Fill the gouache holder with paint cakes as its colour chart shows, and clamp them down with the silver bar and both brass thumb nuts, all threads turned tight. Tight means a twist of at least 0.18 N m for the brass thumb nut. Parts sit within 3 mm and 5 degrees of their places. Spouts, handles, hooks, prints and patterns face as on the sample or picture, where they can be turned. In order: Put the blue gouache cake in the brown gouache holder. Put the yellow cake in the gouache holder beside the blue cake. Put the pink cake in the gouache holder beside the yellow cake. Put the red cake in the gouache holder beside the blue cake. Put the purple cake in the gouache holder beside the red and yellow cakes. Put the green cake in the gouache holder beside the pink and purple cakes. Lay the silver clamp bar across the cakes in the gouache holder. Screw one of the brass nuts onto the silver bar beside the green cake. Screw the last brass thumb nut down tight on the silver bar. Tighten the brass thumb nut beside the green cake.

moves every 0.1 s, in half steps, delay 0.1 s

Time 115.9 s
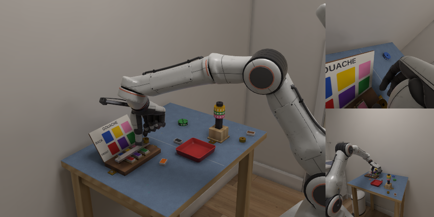C525 R476676562501600500526500596018t525538655i524592657m509562606r486557594l470556585e563585486

R512496472t502506499
R531498477t500501500
R525498490t498498500
R512498496t497498500
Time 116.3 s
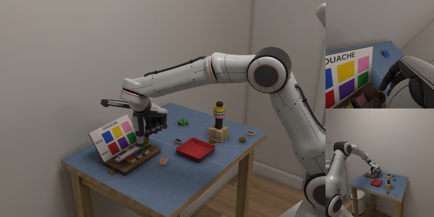C525 R479676558500600501526499596014t526542655i524592657m509562606r486557594l470556585e566582483

Rt498498500
R502498500t499499500
R500498500
R492498501
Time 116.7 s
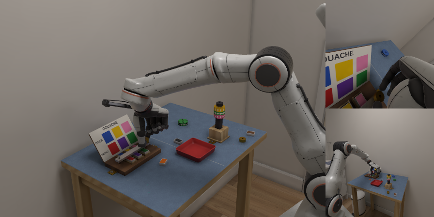C525 R479676558500600500526500596015t524540655i524592657m509562606r486557594l470556585e566582483

R482496499
R478498491
R482498485
R506498487
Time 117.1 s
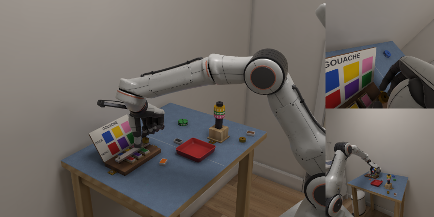C525 R474676556500600500526500596015t524540654i524592657m509562606r486557594l470556585e563584483

R531498491
R544498483i500500499
R543498477i500498499
R535498515
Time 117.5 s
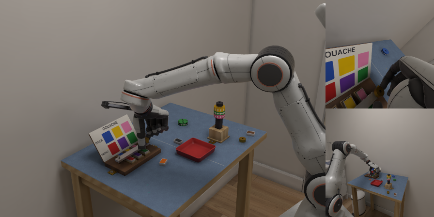C525 R481676553500600500526500596017t524540654i524596657m509562606r486557594l470556585e569580481

R524498555i500496499
R499500545
R471498510i500499500
R459496510t503502500i500501500
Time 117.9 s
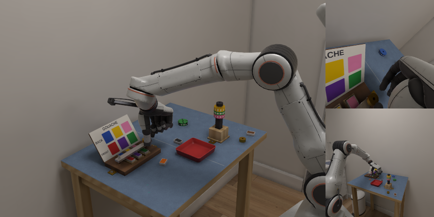C525 R481676560500600500526500597019t520537655i524592656m509562606r486557594l470556585e568582484

R461498520t506504499i500501500
R473498492500500500500t506508498
R486498458t503509498
R508496458t501503499
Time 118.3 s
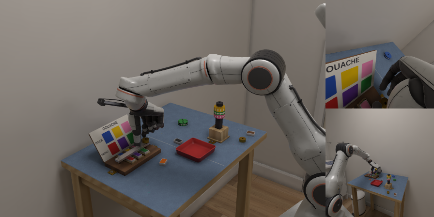C525 R475676559501600500526500597016t526540654i524593657m509562606r486557594l470556585e563585485

R531498479t499499500
R542500484t498498501i500499500
R539498480
R535498515i500496499
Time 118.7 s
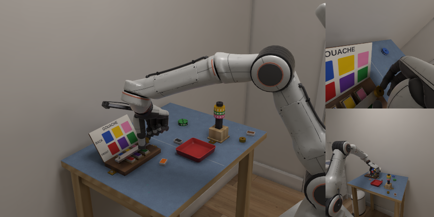C525 R481676553500600500526500597016t524541655i524595657m509562606r486557594l470556585e569580481

R522498555
R496500543i500499500
R469498509
R459496510
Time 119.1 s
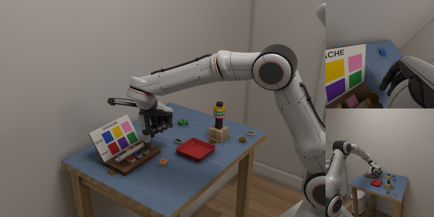C525 R481676560500600499526501597019t520537656i524593657m509562606r486557594l470556585e567582484

R463498522t506504499
R471498494t506507498
R483498456t503509497
R508496456t500503499
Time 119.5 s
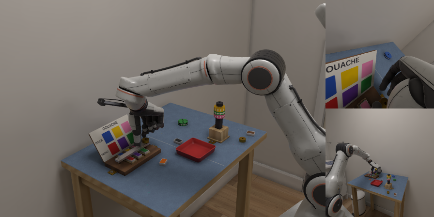C525 R474676557501600500526500596015t526541654i524593657m509562606r486557594l470556585e563585484

R533498479t499500500
R544498483t498498501i500499499
R541498480
R535498515
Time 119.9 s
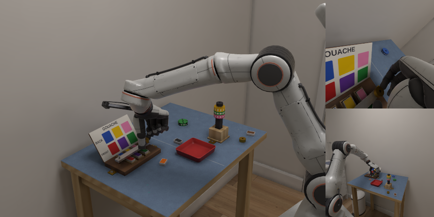C525 R480676554500600500526500597016t525541655i524596658m509562606r486557594l470556585e567581482

R524498555i501496499
R497500545i500499500
R469498509
R459496510t504502500
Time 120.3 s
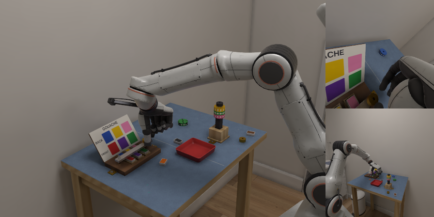C525 R481676560500600499526501597018t519537655i524592656m509562606r486557594l470556585e567582484

R461498520t507504499i500501500
R471498494
R486498458t504508497
R508496456t501503499
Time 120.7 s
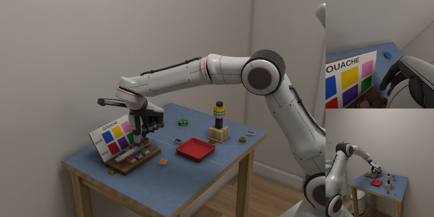C525 R474676558501600500526500596015t526541654i524593656m509562606r486557594l470556585e563585484

R531498477t499500500
R542498484t498498501
R541498480i500497499
R535498515i500496499
